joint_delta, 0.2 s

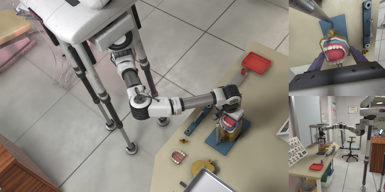R joints 31 100 -95 91 -80 85 -38, 777 139 938, 0 0 -100, -99 -12 0, 81. Torso joints 643. Base. Camera 1197 -423 2298, -50 23 -84, 65 74 -18

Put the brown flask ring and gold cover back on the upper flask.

R500502502500502502500500 B500500500
